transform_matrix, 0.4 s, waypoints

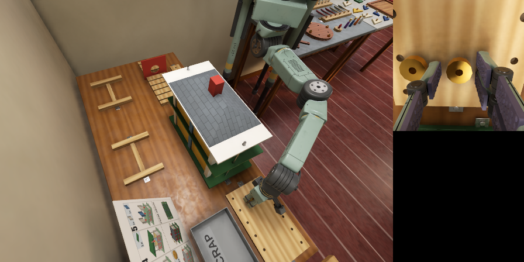R 883 73 16, 0 0 -100, 69 -73 0, 42. Base. Camera 1119 -164 771, -54 -7 -84, -23 97 7
matrix: 0.727 0.686 -0.002 0.883 0.686 -0.727 0.002 0.073 -0.001 -0.003 -1.000 0.016; gripper: 0.042
base: 0.000 0.000 0.000

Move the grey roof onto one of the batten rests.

matrix: 0.733 0.680 0.006 0.882 0.680 -0.733 0.000 0.073 0.004 0.004 -1.000 0.022; gripper: 0.043
